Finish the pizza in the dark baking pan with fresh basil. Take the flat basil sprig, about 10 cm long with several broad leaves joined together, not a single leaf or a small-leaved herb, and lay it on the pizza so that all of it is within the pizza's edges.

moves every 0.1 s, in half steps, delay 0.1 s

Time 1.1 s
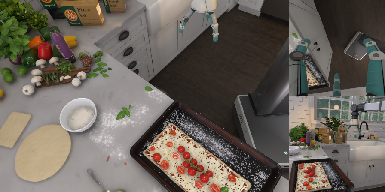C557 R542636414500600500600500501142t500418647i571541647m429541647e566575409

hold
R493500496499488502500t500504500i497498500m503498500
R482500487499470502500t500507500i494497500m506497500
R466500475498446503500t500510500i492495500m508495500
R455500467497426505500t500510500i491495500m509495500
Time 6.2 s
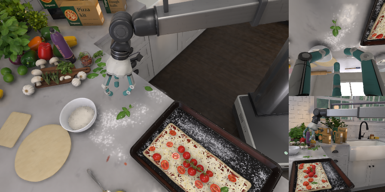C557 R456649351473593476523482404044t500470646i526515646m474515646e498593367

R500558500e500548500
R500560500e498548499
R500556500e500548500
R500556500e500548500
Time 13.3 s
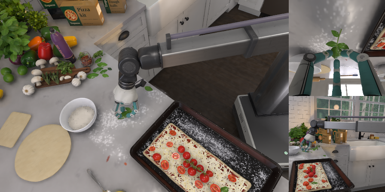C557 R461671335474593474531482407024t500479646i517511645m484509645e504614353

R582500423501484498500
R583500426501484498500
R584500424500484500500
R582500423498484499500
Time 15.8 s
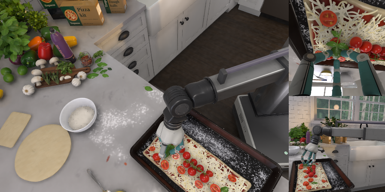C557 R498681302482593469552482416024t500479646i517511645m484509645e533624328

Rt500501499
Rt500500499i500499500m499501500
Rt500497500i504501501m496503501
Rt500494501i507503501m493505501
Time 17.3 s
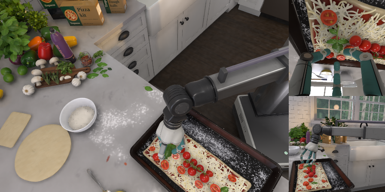C557 R498678302482593469552482416040t500472647i524514646m476514647e533620328

R500438500e503450506
R500440500e502452504
R500440500e501452503
R500442500e500452500
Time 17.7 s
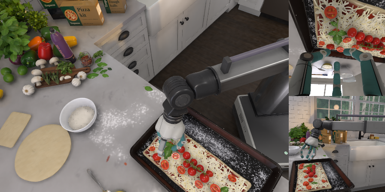C557 R498668302481593468552481416040t500472647i524514646m476514647e533610329

R500440500e502452501
R500442500e500452500
R500444500e500452500
R500448500e498452496
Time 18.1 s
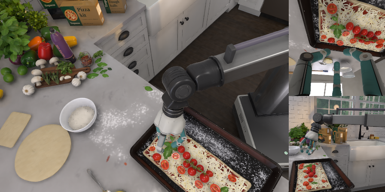C557 R498658302481593468552481416040t500472647i524514646m476514647e533600329

R501458498e497456494
R501476498e496474495
hold
hold
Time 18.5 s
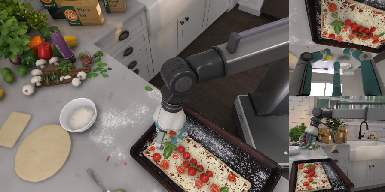C557 R498651302482593469552482416040t500472647i524514646m476514647e533594328

hold
hold
hold
hold
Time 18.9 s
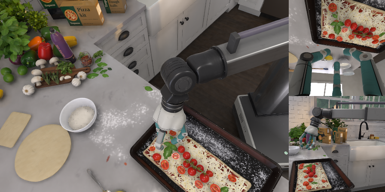C557 R498651302482593469552482416040t500472647i524514646m476514647e533594328

hold
hold
hold
hold
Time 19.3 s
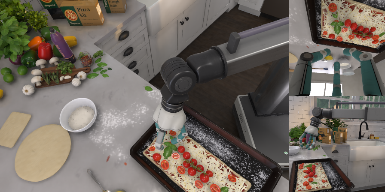C557 R498651302482593469552482416040t500472647i524514646m476514647e533594328

done
